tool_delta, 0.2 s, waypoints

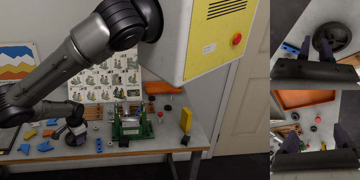R 198 642 1123, 0 100 0, 100 0 9, 86. L -261 787 739, 0 100 0, -61 0 80, 26. Base. Camera 830, 0 57 82, 100 1 0

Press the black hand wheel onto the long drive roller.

R499499500500500501500 L501499519500500498500 B500501500
